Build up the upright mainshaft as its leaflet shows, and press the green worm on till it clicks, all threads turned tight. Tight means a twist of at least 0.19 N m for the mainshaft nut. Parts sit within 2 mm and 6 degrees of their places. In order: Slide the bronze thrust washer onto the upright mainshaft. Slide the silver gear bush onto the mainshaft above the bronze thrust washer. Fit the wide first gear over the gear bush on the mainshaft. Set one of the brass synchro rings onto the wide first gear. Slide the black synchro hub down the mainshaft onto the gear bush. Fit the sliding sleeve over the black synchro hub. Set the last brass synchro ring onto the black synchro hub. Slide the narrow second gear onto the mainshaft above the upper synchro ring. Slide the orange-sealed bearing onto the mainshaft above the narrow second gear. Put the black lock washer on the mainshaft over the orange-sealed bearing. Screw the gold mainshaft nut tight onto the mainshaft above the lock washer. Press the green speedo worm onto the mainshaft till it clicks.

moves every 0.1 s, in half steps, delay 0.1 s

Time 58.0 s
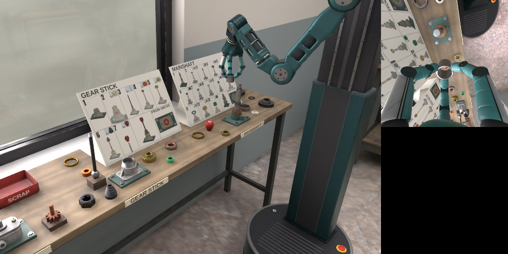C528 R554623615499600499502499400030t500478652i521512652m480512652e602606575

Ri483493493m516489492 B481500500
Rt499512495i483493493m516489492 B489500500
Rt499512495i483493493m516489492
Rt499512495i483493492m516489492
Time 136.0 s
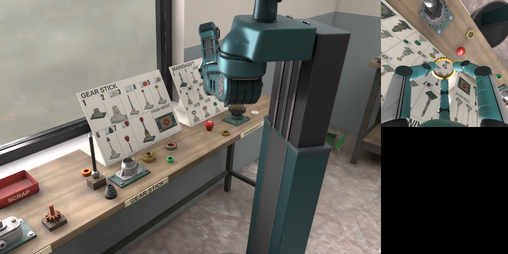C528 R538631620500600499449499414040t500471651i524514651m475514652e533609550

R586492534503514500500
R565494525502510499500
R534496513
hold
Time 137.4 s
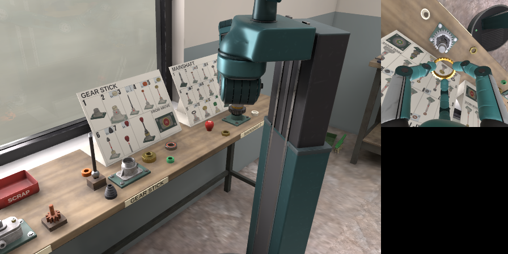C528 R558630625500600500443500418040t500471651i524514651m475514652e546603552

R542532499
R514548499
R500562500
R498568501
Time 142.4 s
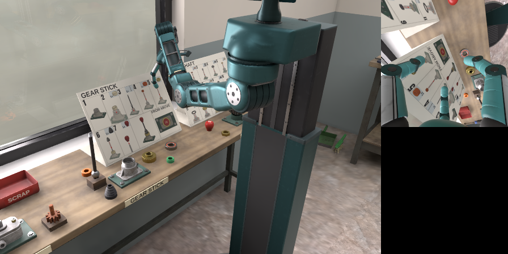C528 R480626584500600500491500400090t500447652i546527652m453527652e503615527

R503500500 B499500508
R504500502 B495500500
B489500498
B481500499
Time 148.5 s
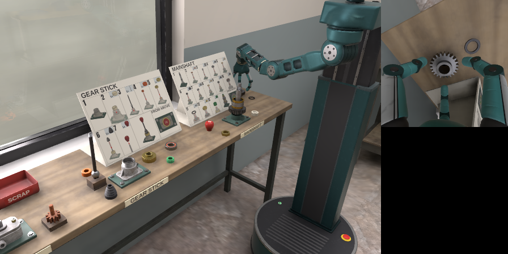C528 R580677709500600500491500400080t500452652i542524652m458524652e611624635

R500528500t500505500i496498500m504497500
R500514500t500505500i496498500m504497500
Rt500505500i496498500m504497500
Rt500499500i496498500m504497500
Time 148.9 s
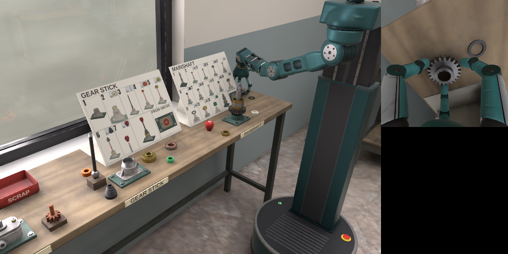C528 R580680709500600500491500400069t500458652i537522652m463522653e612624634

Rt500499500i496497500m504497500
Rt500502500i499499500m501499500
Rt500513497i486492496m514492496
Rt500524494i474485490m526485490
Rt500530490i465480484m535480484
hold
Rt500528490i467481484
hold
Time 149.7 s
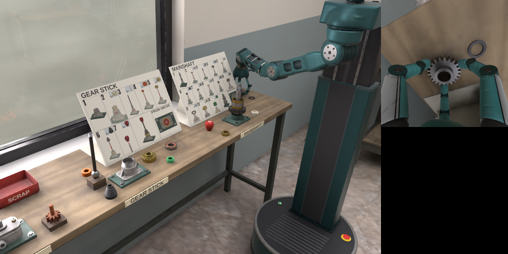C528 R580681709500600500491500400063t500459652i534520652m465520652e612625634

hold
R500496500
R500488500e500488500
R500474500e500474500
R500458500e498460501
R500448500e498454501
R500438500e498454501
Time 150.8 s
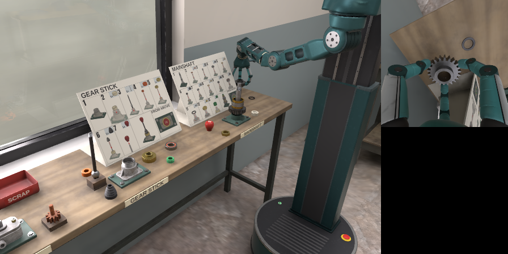C528 R580664709500600500491500400063t500459652i534520652m465520652e612609634

R502452499e500454500
R502452499e500454500
R500452500e500454500
R500452500i467482484m534481484e498456501
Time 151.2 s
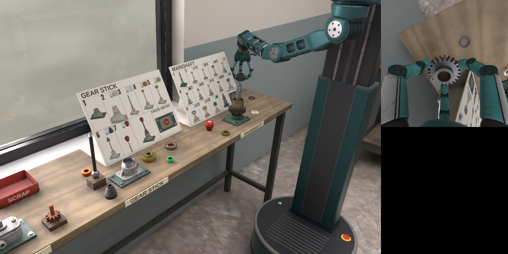C528 R580655709500600500491500400063t500459652i534520652m465520652e612599634

R500454500i467482484m534481484e500458500
R500456497i467482484m534481484e500458500
R500454497i467482484m534481484e500456500
R502452499i467482484m534481484e500454500
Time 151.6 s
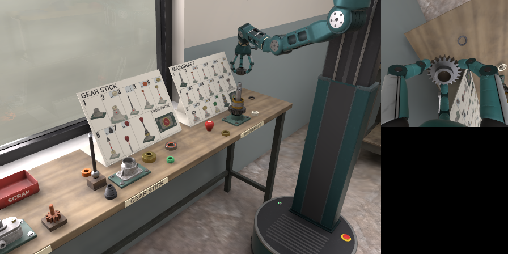C528 R580646709500600500491500400063t500459652i534520652m465520652e612590634

R502450499i466483484m534481484e500454500
R502454499i466483484m534481484e500454500
R500464500i466483484m534481484e500454500
R500476500i466483484m534482484e500470500
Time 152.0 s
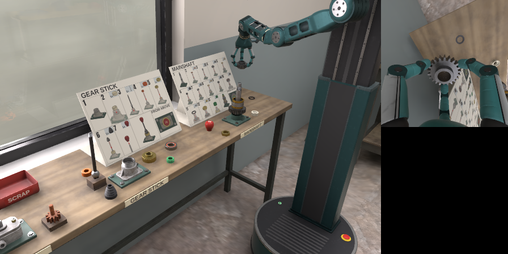C528 R580637709500600500491500400063t500459652i534520652m465520652e612581634

Ri466483484m534482484e500488500
Ri466483485m534482484
Ri466483484m534482484
Ri466483484m534482484
Ri466483484m534482484
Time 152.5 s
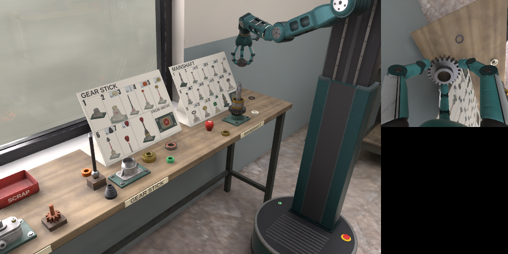C528 R580636709500600500491500400063t500459652i534520652m465520652e612580634

R500492493i466483485m534482484
R494480472500498500500i466483485m534482484
R489472444500496500500i466483484m534482484
R482468414500492500500i466483484m534482484
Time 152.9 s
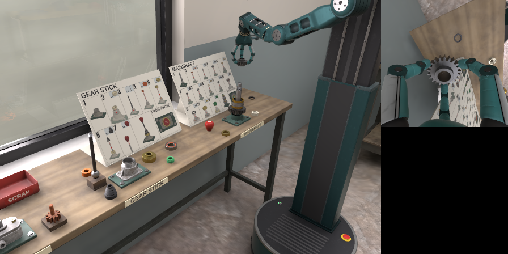C528 R578633704500600500492500400063t500459652i534520652m465520652e612585630

R478474395500490500500i466483484m534482484
R475478384500488500500i466483485m534482484
R475482384497488500500i466483485m534482484
R475484384497486500500i466484484m534482484
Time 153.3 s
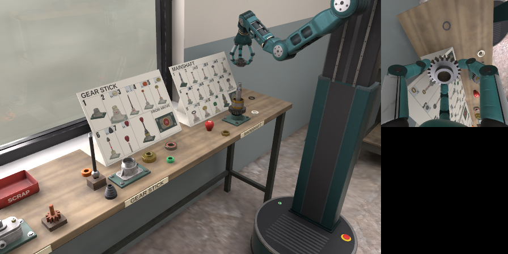C528 R573628681500600501500501400063t500459652i534520652m465520652e611599617

R477484386497486500500i466484484m534482484
R475484384499484498500i466484485m534482484
R475482384499482498500i466484485m534482484
R474484383497482500500i466484485m534482484
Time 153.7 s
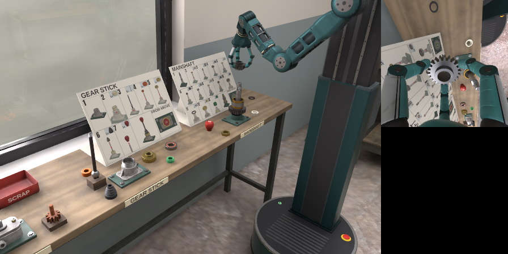C528 R568626658500600501512501401063t500459652i534520652m465520652e610606604

R475484384497480500500i466484484m535482484
R475488384499478498500i466484484m535482484
R475490384499478498500i466484485m535482484
R475496384497478500500i466484485m535482484
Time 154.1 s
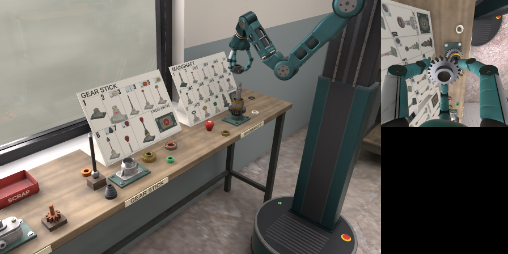C528 R562624634500600501526501403063t500459652i534520652m465520652e609611592

R476502392498476501500i466484485m535482484
R482516417500480500500i466484485m535482484
R489524444499488498500i466484485m535482484
R496516474497494500500i466484485m535482484
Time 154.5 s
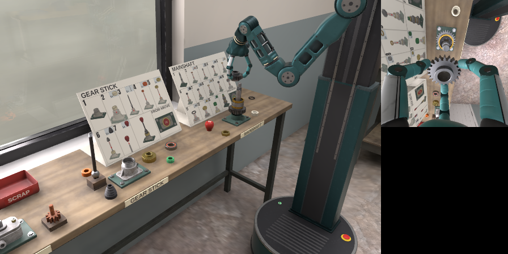C528 R558627616500600501539501408063t500459652i534520652m465520652e610614583

Ri465484485m535482484
R500498503i465484485m535483484
Ri465484485m535483484
Ri465485485m535483484
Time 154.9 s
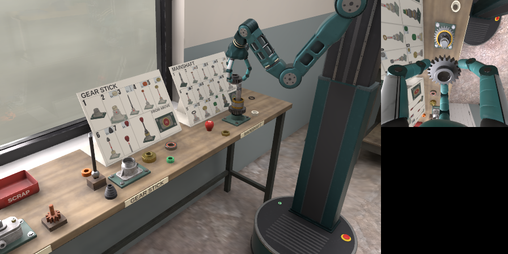C528 R558628615500600500540500408063t500459652i534520652m465520652e611614583

Ri465485485m535483484
Ri465485485m535483484
Ri465485485m535483484
Ri465485485m535483484
R502496499i465485485m535483484
R504496502i465485485m535483484
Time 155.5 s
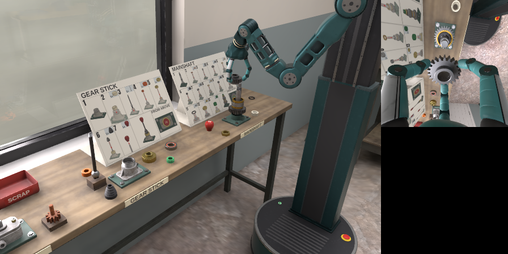C528 R558628615500600500540500408063t500459652i534520652m465520652e611614583

R516500518i465485485m535483484
R529504536i465485485m535483484
R538510546i465485485m535483484
R537518547i465485485m535483484
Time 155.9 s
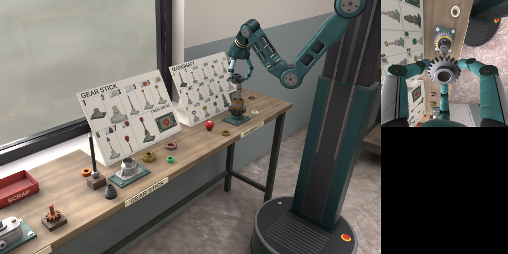C528 R562629621500600500540500408063t500459652i534520652m465520652e615615585

R524532530i465485485m535483484
R510546510i465485485m535483484
R502560499503500500500i465485485m535483484
R500564497i465485485m535483484
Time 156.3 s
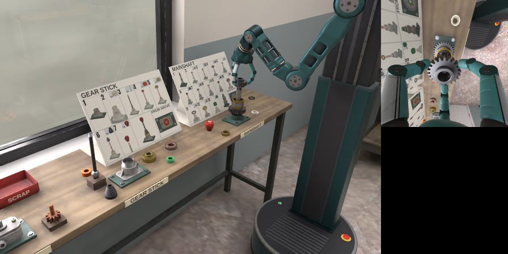C528 R566639626500600500540500408063t500459652i534520652m465520652e621618584

R500564497i465485485m535483484
R502560499i465485485m535483484
R502548499i465485485m535483484
R500532497i465485485m535483484
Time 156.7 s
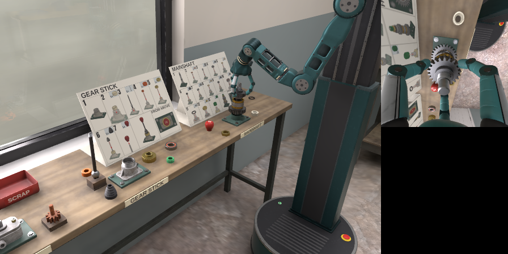C528 R566652626500600500540500408063t500459652i534520652m465520652e627620581

R500512497i465485485m535483484
Ri465486485m535483484
Ri465486485m535483484
Ri465486485m535483484
R500500497t500520494i475489491m526488491
Rt500506499i492497499m508496499
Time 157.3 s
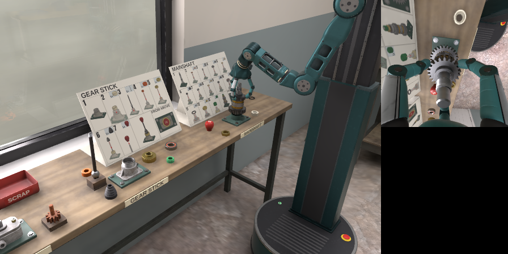C528 R565654626500600501540501408063t500459652i534520652m465520652e627621581

R502498499497500500500t500499500i501500500m499500500
Rt500499500m499501500
R500496500t500499500i501501500m499501500
R499492498t500499500i502501500m499501500
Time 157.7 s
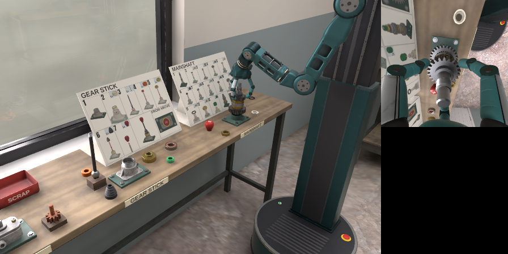C528 R566654625500600499540499408068t500457652i536521652m463521653e627620581

R502482499t500495500i506504500m495503500
R502462499t500493500i507504500m494503500
R500440500t500495500i505503500
R498414501t500499500i502501500
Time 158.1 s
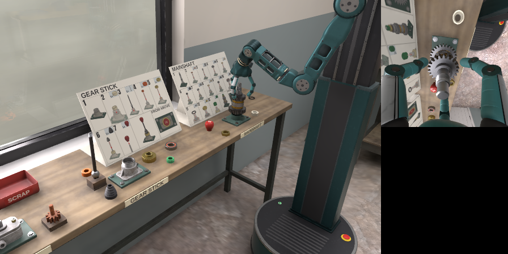C528 R566648625500600500540500408080t500451652i541524652m459524653e624620582

R491404494500498500500
R464420474500488500500
R438452451499480498500
R422496440500476497500
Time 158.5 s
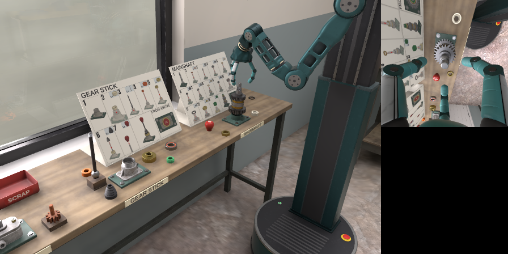C528 R561631622499600500545500411081t500451652i542524652m458524653e614615585

R419534440500476500500
R423558442500478500500
R426566442498480501500
R427568444498482501500
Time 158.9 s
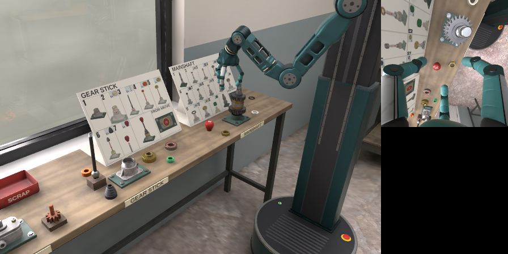C528 R544638610501600500559499419081t500451652i542524652m458524653e609613580

R426568445500482503500
R426568445500482503500
R428566446500482503500
R443554455500486503500
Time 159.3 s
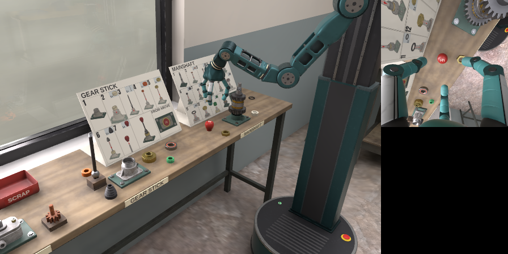C528 R529652598501600500569499428081t500451652i542524652m458524653e603610576

R459538468500490503500
R479520485500494503500
hold
hold
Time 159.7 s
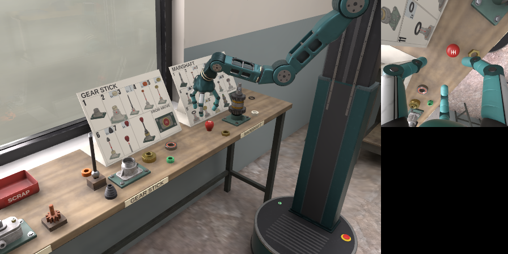C528 R521659593501600500574499432081t500451652i542524652m458524653e599608574

hold
B501500500
B509500500
B522500501
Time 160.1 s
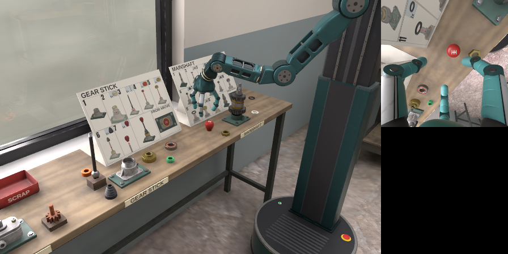C528 R521659593500600499574500432081t500451652i542524652m458524653e599608574

B536500501
B548500502
B557500502
B562500502
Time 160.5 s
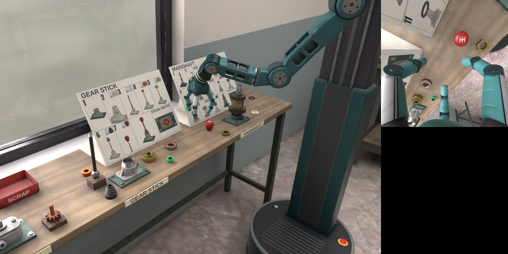C528 R511659581500600499574500433081t500451652i542524652m458524653e586608560

R499500498 B562500502
B558500502
B551500502
B540500501
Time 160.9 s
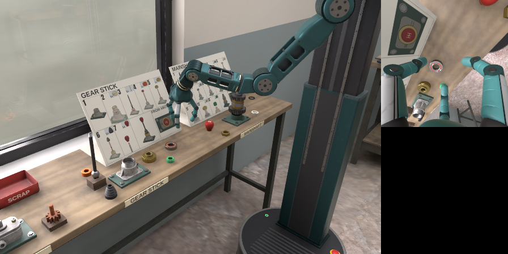C528 R493659561500600500574500433081t500451652i542524652m458524653e570608542

B526500501
hold
hold
hold
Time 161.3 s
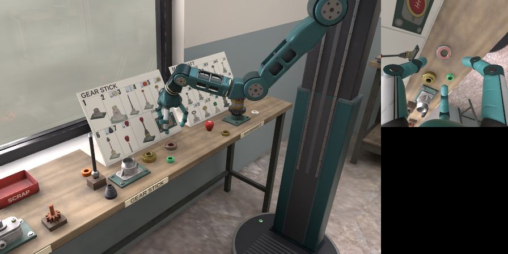C528 R486659554500600500574500433081t500451652i542524652m458524653e565608537

hold
hold
hold
hold
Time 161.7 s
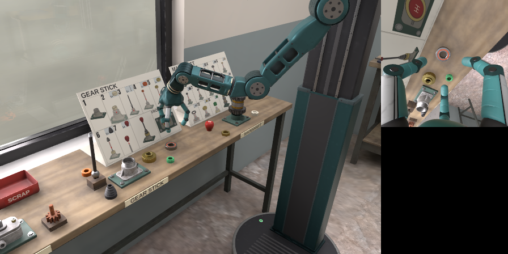C528 R487659555500600499574500433081t500451652i542524652m458524653e565608537

hold
hold
R501516502m501500500
R498536501t500508499i491495499m509495499
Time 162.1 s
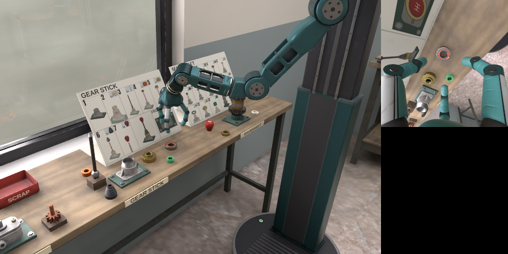C528 R487659555500600499574500433081t500451652i542524652m458524653e565608537

R497556502t500502500i498499500m502499500
R496564505t500505499i493496499m507496499
R497556507501502502500t500500501i501501500m499501500
R499540506
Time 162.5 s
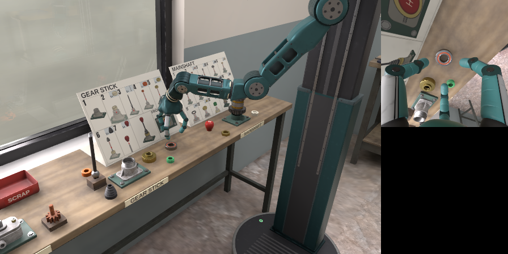C528 R486671555501600499574499433070t500456652i537521652m463521652e565608537

R501522502i502501501
hold
hold
hold
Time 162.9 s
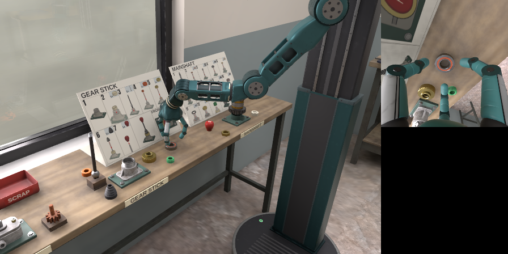C528 R486674556500600500574500433072t500455653i539522653m462522652e565608537

hold
R501520502t500506500i495497500m504498501
R501540502
R501546502t500506499m504498500
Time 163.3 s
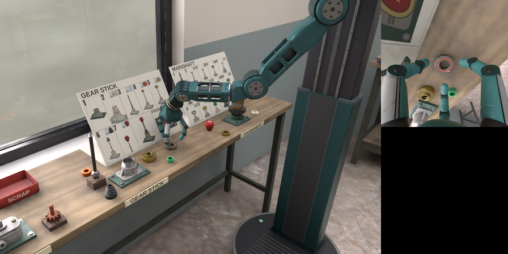C528 R487679556500600500574500433066t500460653i536521653m464521653e564607538

R500536500t500506500i495497500m505497500
R500520500500500500500t500506500i495497500m505497500
Rt500505500i495497500
Rt500506500i495497500m505497500
